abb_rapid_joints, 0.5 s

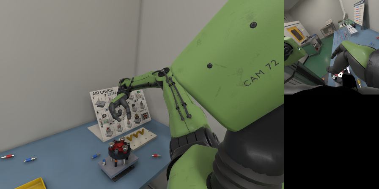R joints -37 113 64 107 124, 341 -424 251, -64 58 -50, 67 74 0, 19, tips 15 23 124, 15 71 125, 6 43 74, -10 40 66. Torso joints 657. Base. Camera 146 172 601, 19 -92 -35, -97 -24 9
MoveAbsJ [-37.3,112.9,64.5,106.7,123.8], vmax, fine, tool0;
g_MoveTo 19.2;
Set_thumb [15.1,23.2,124.1];
Set_index [15.3,71.5,125.2];
Set_middle [6.2,43.3,74.0];
Set_ring [-10.2,40.4,65.7];
Set_torso [656.9];
Set_base [0.0,0.0,0.0];

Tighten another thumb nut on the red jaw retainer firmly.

MoveAbsJ [-36.6,113.0,64.4,107.1,124.4], vmax, fine, tool0;
g_MoveTo 19.4;
Set_thumb [15.0,23.3,124.1];
Set_index [14.5,71.0,125.1];
Set_middle [6.1,43.5,74.2];
Set_ring [-10.2,40.4,65.8];
Set_torso [602.9];
Set_base [-0.1,0.0,0.0];
